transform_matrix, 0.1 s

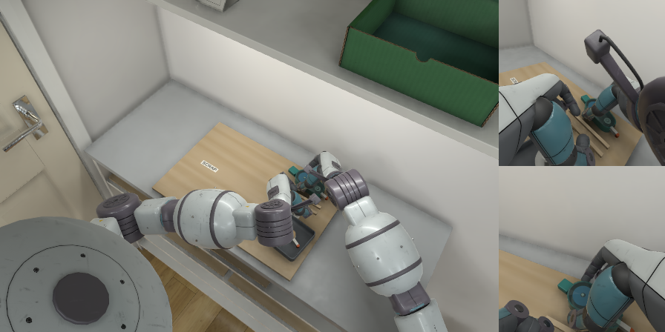R 780 -231 35, 12 49 -86, 97 -24 0, 37, tips 23 18 153, 21 95 154, 9 56 78. L 671 -226 81, 36 -48 -80, -79 -61 2, 23, tips 24 -28 133, 25 -88 136, 9 -55 93. Base. Camera 87 -212 1008, 58 13 -81, 22 -97 0
right matrix: 0.210 0.970 0.120 0.780 0.835 -0.242 0.494 -0.231 0.509 -0.003 -0.861 0.035; gripper: 0.037; thumb: 0.023 0.018 0.153; index: 0.021 0.095 0.154; middle: 0.009 0.056 0.078
left matrix: 0.501 -0.788 0.357 0.671 -0.626 -0.615 -0.479 -0.226 0.597 0.017 -0.802 0.081; gripper: 0.023; thumb: 0.024 -0.028 0.133; index: 0.025 -0.088 0.136; middle: 0.009 -0.055 0.093
base: 0.000 0.000 0.000

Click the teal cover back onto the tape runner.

right matrix: 0.210 0.970 0.120 0.780 0.835 -0.242 0.494 -0.231 0.509 -0.004 -0.861 0.037; gripper: 0.044; thumb: 0.022 0.012 0.153; index: 0.021 0.102 0.154; middle: 0.009 0.055 0.084
left middle: 0.009 -0.054 0.092
